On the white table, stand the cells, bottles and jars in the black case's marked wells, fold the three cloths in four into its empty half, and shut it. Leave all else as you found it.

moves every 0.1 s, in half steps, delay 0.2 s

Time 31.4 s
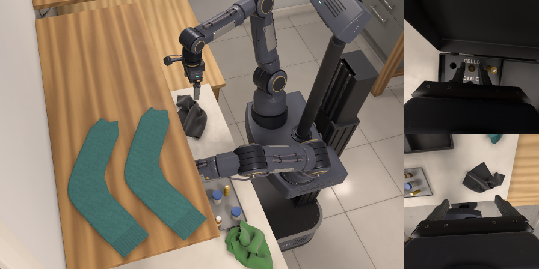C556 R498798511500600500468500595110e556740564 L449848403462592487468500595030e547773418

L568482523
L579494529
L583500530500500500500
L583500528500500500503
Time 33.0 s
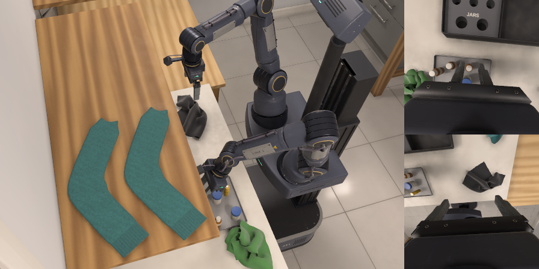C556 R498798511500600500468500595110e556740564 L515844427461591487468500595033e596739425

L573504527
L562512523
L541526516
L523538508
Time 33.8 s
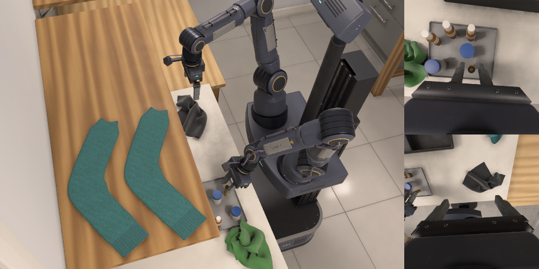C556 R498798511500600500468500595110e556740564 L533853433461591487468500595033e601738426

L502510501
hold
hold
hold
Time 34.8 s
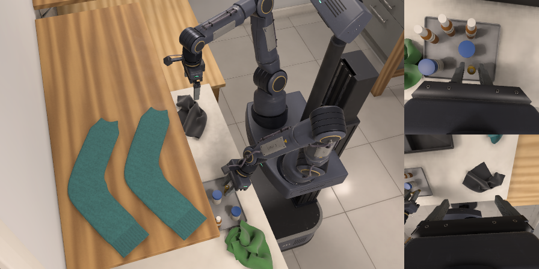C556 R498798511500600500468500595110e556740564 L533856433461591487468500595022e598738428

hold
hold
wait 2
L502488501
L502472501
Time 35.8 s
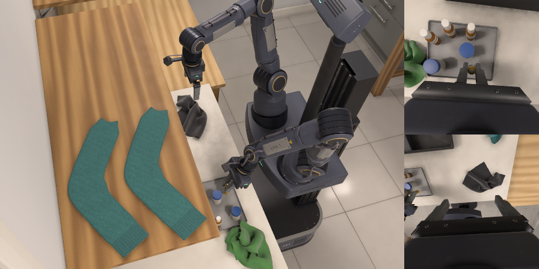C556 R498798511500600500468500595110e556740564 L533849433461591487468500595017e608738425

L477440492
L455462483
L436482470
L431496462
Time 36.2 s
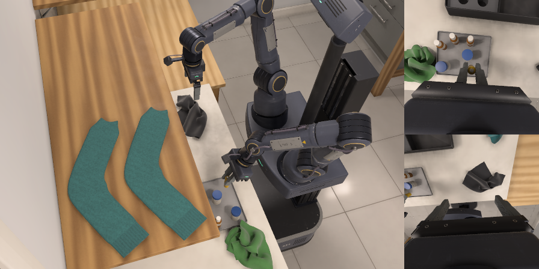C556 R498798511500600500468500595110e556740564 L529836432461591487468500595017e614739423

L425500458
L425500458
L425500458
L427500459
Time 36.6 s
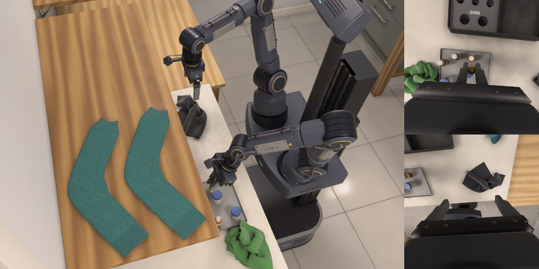C556 R498799511500600500468500595110e556740564 L513835424462592487468500595017e600739424

L425500458
L426500456
L426500456
L425500458
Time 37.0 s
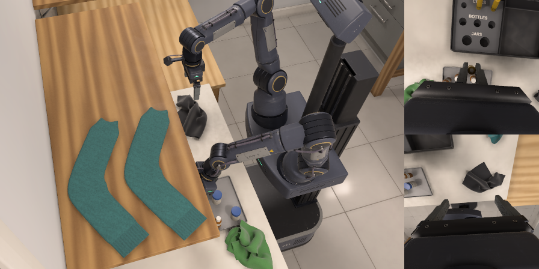C556 R498798511500600500468500595110e556740564 L497835414462592487468500595017e585743423

L427500459
L427500459
L427500459
L425500458
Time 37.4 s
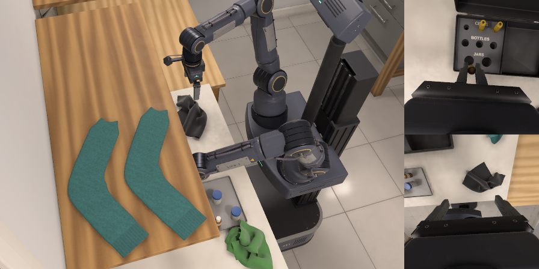C556 R498798511500600500468500595110e556740564 L480836405462592487468500595017e572750420

L425500458
L429502459
L433510461
L443518468
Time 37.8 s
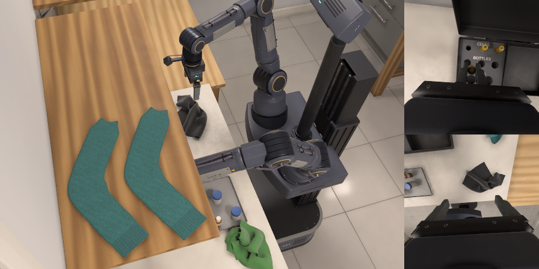C556 R498798511500600500468500595110e556740564 L464836396462592487468500595017e559761417

L463530479
L482540490
L497540497
L502530501
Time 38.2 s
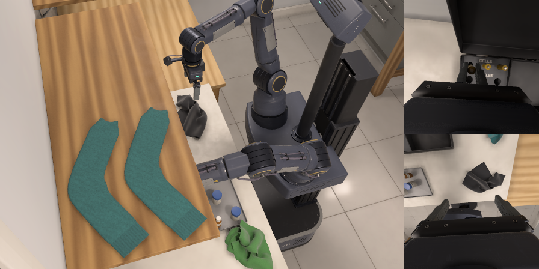C556 R498799511500600500468500595110e556740564 L453842390462592487468500595017e550771415

L502516501
hold
hold
hold
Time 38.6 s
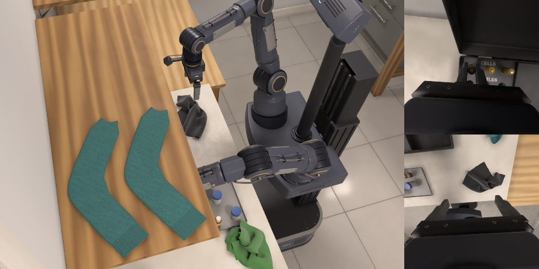C556 R498798511500600500468500595110e556740564 L453848390461591487468500595017e549773415

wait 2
L504502501
L503506503
L504508501
L502510501
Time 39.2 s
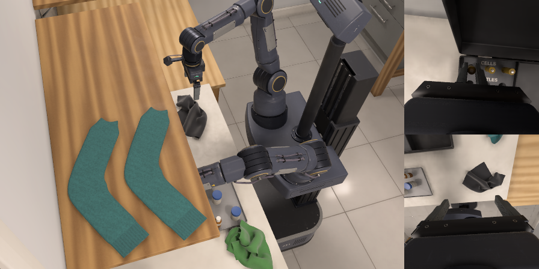C556 R498798511500600500468500595110e556740564 L453848390461591487468500595017e549773415

L502510501
L502508501
L502508501
L502508501
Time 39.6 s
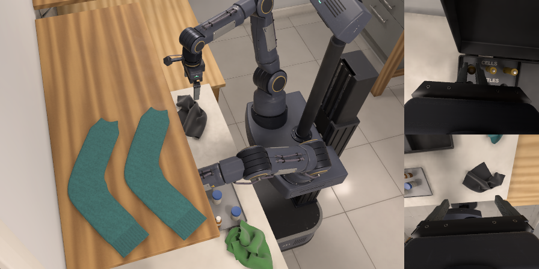C556 R498798511500600500468500595110e556740564 L453851390461591487468500595017e549773415

L502510501
L502510501
L502510501
L502508501
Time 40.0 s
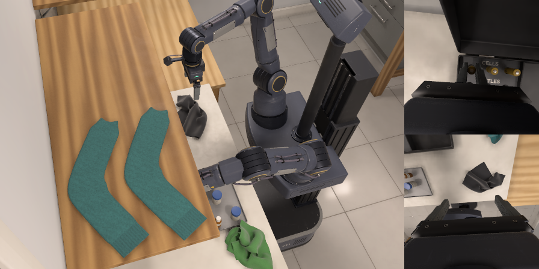C556 R498798511500600500468500595110e556740564 L453853390461591487468500595017e548774415

L502508501
L502510501
L502510501
L502508501
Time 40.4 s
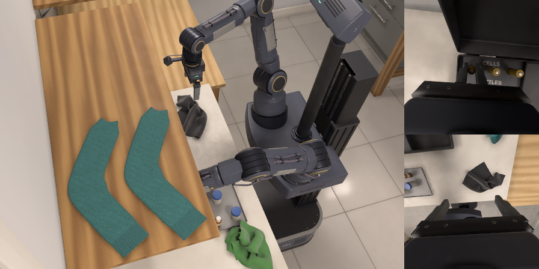C556 R498798511500600500468500595110e556740564 L453856390461591487468500595017e548775414

hold
L502498501
hold
hold
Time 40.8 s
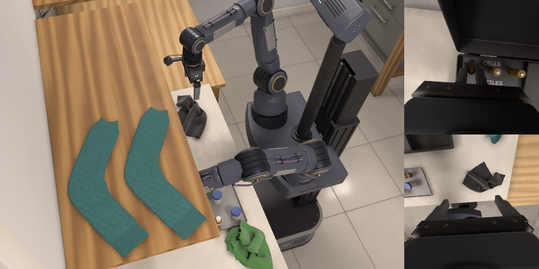C556 R498799511500600500468500595110e556740564 L453856390461591487468500595017e547776414

hold
hold
hold
L502498501500500500511
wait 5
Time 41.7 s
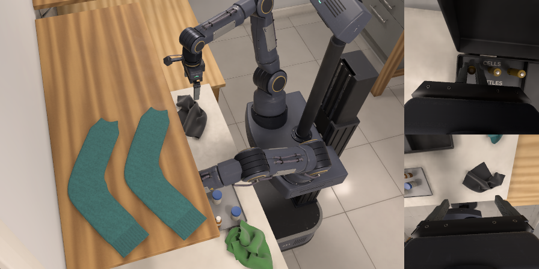C556 R498798511500600500468500595110e556740564 L453856390461591487468500595027e548776414

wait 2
L502486501
L502472501
L502454501
L505446504
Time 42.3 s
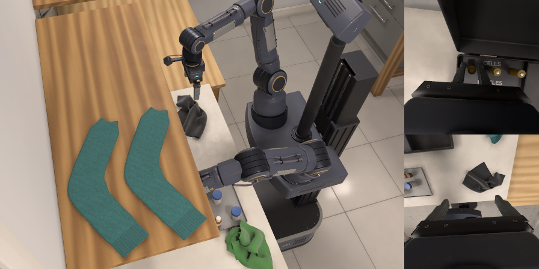C556 R498798511500600500468500595110e556740564 L453854390461591487468500595028e548774415

L518446510
L533454520
L553472530
L568490537
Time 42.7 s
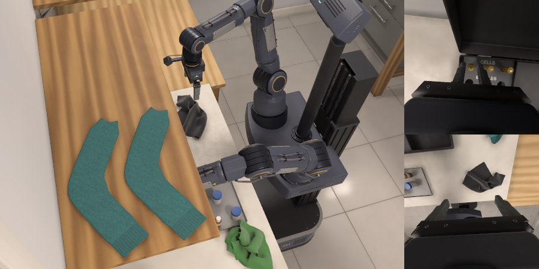C556 R498798511500600500468500595110e556740564 L455844391461591487468500595028e553767416

L575498542
L575498542500500500503
L574498544
L574500544
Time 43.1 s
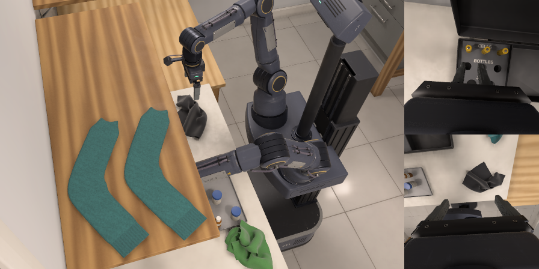C556 R498798511500600500468500595110e556740564 L469842400461591487468500595028e565755419

L574500544
L576500543
L576500543
L576498544
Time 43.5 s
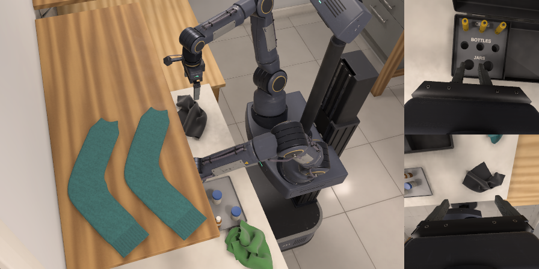C556 R498798511500600500468500595110e556740564 L485842409461591487468500595031e576746423

L573498541
L575500542
L565506539
L556512534
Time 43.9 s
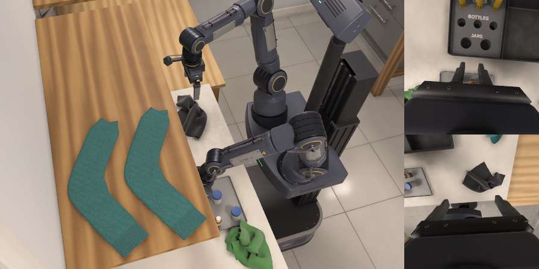C556 R498798511500600500468500595110e556740564 L501842418461591487468500595031e588741426

L537526523
L521538511
L509542505
L504536501
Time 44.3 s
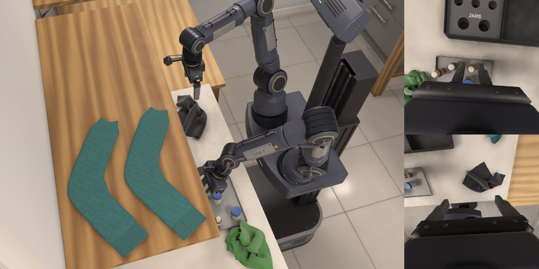C556 R498798511500600500468500595110e556740564 L511846424461591487468500595031e591740428

L504530501
L502520501
L502508501
hold
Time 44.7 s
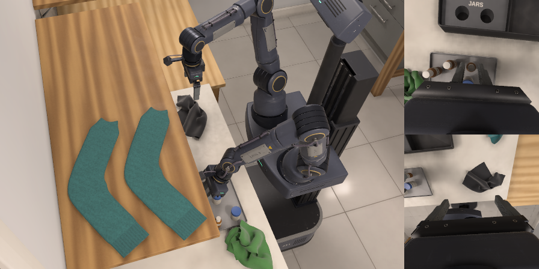C556 R498798511500600500468500595110e556740564 L512854424461591487468500595031e585741430

hold
hold
L502500501500500500469
hold
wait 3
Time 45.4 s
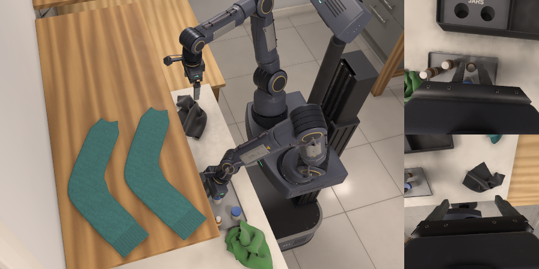C556 R498798511500600500468500595110e556740564 L512855424461591487468500595031e585741430

hold
hold
hold
L500486500
L500472500
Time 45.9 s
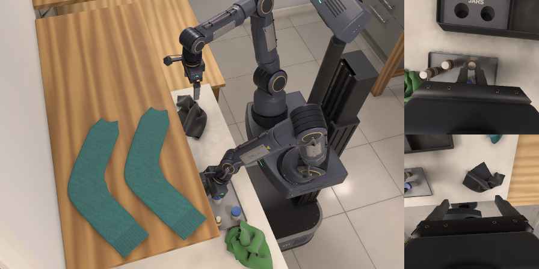C556 R498798511500600500468500595110e556740564 L512855424461591487468500595016e585741430

L503456499
L500444500
L485444499
L469452498
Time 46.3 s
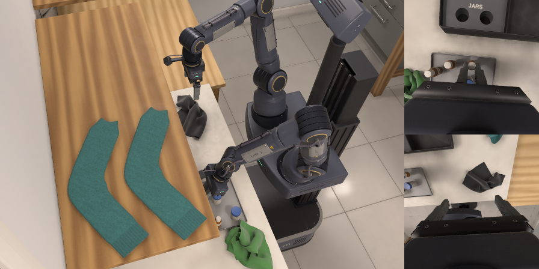C556 R498798511500600500468500595110e556740564 L512848424461591487468500595016e592739428

L446472497
L428490495
L417498495
L417498495
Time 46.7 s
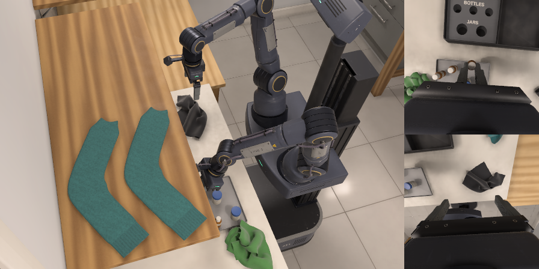C556 R498798511500600500468500595110e556740564 L503839423462591487468500595016e587741428

L418498493
L418498492
L418498493
L418498493
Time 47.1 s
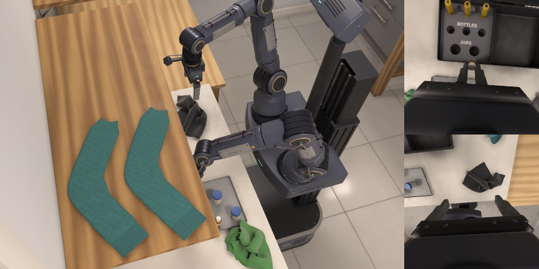C556 R498798511500600500468500595110e556740564 L484840422462592487468500595016e572747429

L420500494
L424502493
L440512497
L463520498
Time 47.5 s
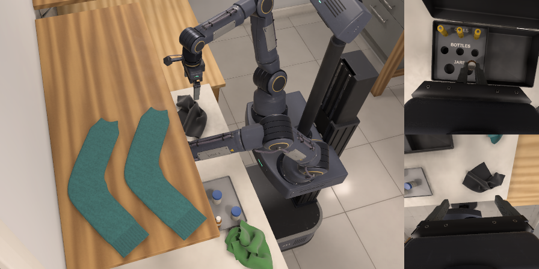C556 R498798511500600500468500595110e556740564 L466840420462592487468500595016e559756429

L482526498
L496524499
L503514499
hold
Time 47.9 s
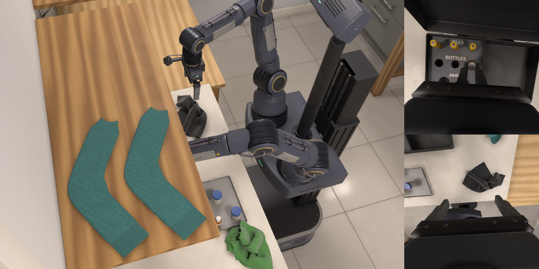C556 R498798511500600500468500595110e556740564 L458845420462591487468500595016e553760430

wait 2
L504500501
L508502503
L509504503
L508504503
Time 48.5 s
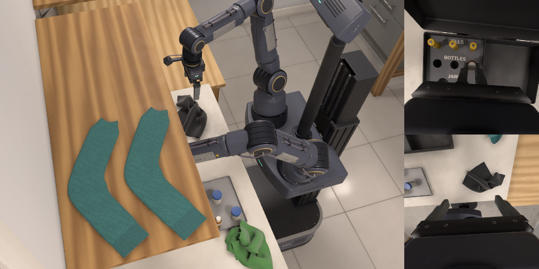C556 R498798511500600500468500595110e556740564 L459846420461591487468500595016e553760430

L506506502
L504508501
L502508501
L502508501
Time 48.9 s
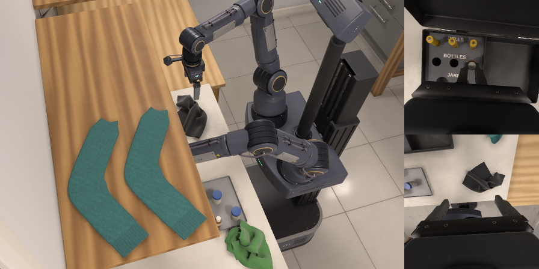C556 R498798511500600500468500595110e556740564 L460848421461591487468500595016e553760430

L503508499
L503510499
L502510501
L502510501
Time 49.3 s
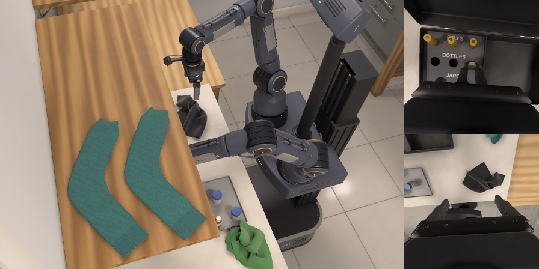C556 R498798511500600500468500595110e556740564 L460850420461591487468500595016e553761430

L502508501
L502508501
L502508501
L503510499
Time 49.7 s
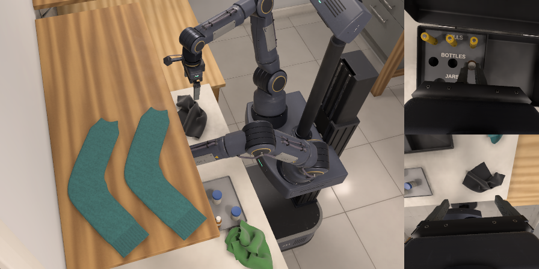C556 R498798511500600500468500595110e556740564 L460852421461591487468500595016e552762430

L503508499
L502508501
L502506501
L502498501
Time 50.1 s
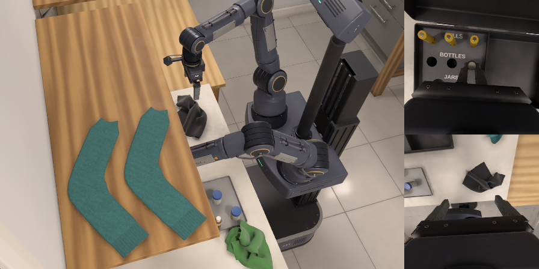C556 R498798511500600500468500595110e556740564 L460855420461591487468500595016e551762430

hold
hold
hold
hold
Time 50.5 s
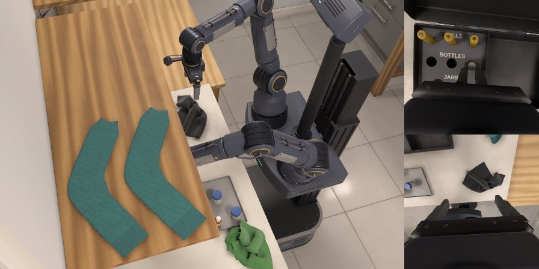C556 R498798511500600500468500595110e556740564 L460855421461591487468500595016e551762430

hold
L502498501500500500512
hold
hold
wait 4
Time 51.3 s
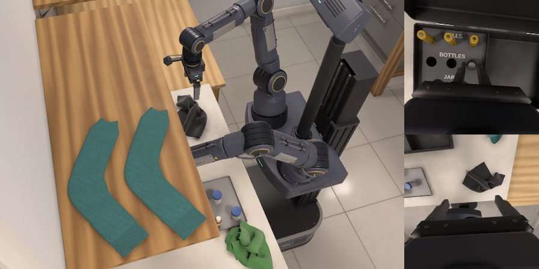C556 R498798511500600500468500595110e556740564 L460854421461591487468500595028e551762430

hold
L502486501
L504470501
L504452501
L507442498
L527450494
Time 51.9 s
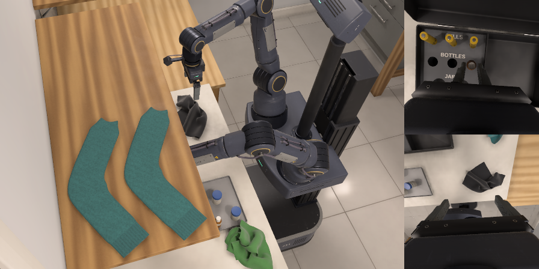C556 R498798511500600500468500595110e556740564 L460850421461591487468500595028e553760430

L554464491
L576482488
L585494484
L592498483
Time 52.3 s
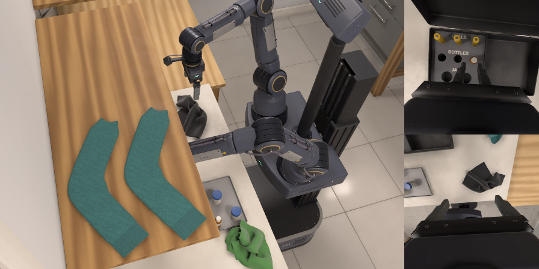C556 R498798511500600500468500595110e556740564 L468841419461591487468500595028e563752428

L594498483500500500503
L594498485
L594500485
L594500485
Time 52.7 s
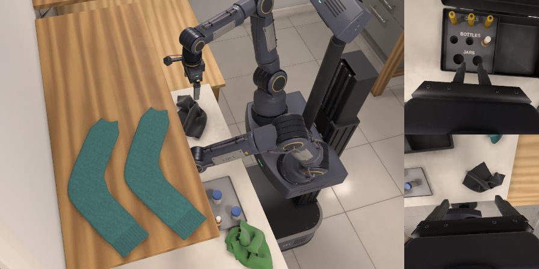C556 R498798511500600500468500595110e556740564 L487841416461591487468500595028e578745426

L592500484
L583504486
L574510487
L551522492
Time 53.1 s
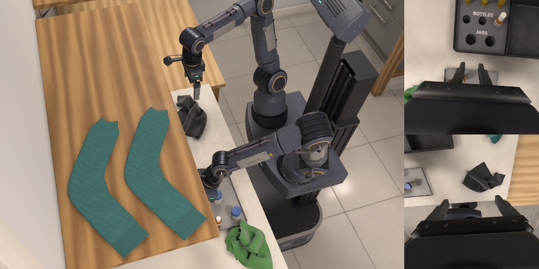C556 R498798511500600500468500595110e556740564 L507841412461591487468500595031e594740424

L528536497
L513542498
L504538499
L502532501
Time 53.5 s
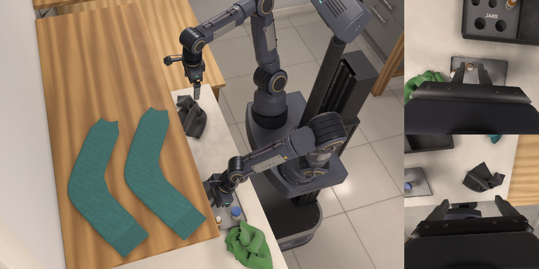C556 R498798511500600500468500595110e556740564 L516847411461591487468500595031e595740423

L502522501
hold
L502502501
hold
